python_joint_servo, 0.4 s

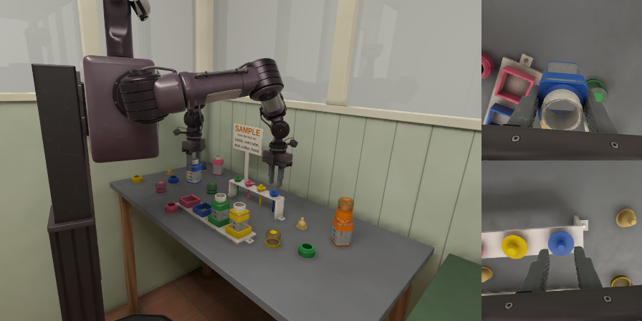R joints 102 10 -121 68 -67 21 -45, 576 -76 141, 0 0 -100, 25 -97 0, 30. L joints 104 60 -116 129 -75 -3 -80, 358 233 142, 0 0 -100, 83 55 0, 51. Torso joints 769. Base. Camera -63 -914 518, 48 83 -27, 87 -49 4
right.servo_j([1.775, 0.176, -2.111, 1.195, -1.164, 0.367, -0.787])
right.gripper.move(0.030)
left.servo_j([1.823, 1.055, -2.026, 2.246, -1.314, -0.053, -1.397])
left.gripper.move(0.051)
torso.move(0.769)
base.move(0.000, 0.000, 0.000)

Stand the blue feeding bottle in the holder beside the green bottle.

right.servo_j([1.772, 0.176, -2.111, 1.198, -1.159, 0.360, -0.783])
left.servo_j([1.801, 0.645, -1.989, 2.237, -1.241, -0.021, -1.204])
left.gripper.move(0.045)
torso.move(0.771)
